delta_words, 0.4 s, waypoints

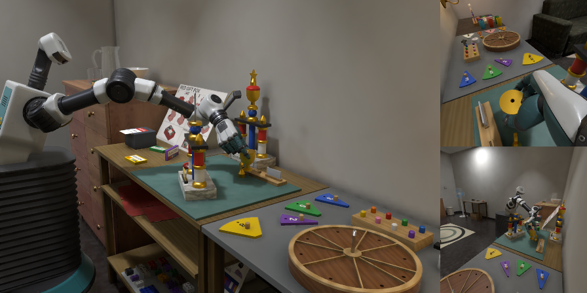R 94 371 1275, 64 77 -7, -11 0 -99, 28, tips 15 18 124, 14 80 126, 6 43 67, -10 40 60, -21 40 55. Base. Camera 1210, 0 27 96, 100 0 0

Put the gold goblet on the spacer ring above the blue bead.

R left 36 up 97 near 8 cw 3 close 15t501521496i503480496m500500497r500501497l500501498 B500500500
